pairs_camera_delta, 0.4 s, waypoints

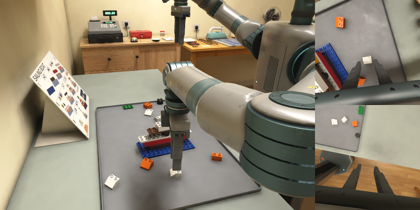R 110 -324 1172, 0 91 42, -32 -40 86, 43. L 54 163 681, 0 91 42, 4 42 -91, 43. Camera 1295, 0 -91 -42

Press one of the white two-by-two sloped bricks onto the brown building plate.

R: position x=+0 y=+0 z=+0 | L: position x=+0 y=+36 z=+17 rotation rx=+0.0 ry=+0.5 rz=+0.1
